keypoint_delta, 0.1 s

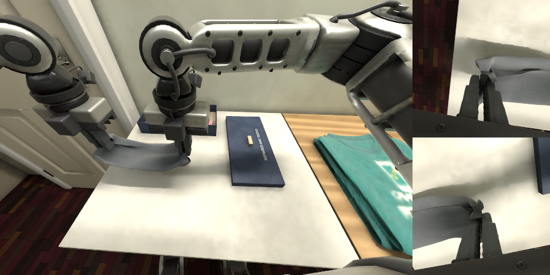R -51 256 209, 0 100 0, 100 0 -9, 5. L -250 256 222, 0 100 0, 100 0 -10, 8. Base. Head -6 46. Camera 382, 0 72 70, 100 0 0

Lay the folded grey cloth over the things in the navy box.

R509499543504501501495501502 L509499543496500501505500500
